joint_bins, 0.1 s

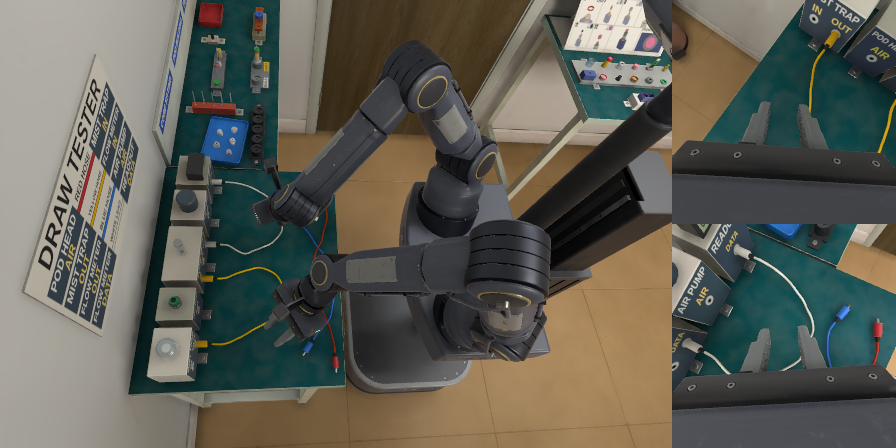R joints -33 47 -11 94 126 -58 119, 525 -129 112, 28 -48 -83, -86 -51 0, 32. L joints -35 34 -22 115 111 -32 103, 502 177 114, 47 27 -84, 50 -87 0, 32. Torso joints 495. Base. Camera 496 371 986, -14 -45 -88, -99 5 13

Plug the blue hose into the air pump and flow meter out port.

130 129 126 128 133 124 136 74 123 130 126 132 128 125 141 74 128 128 128 128
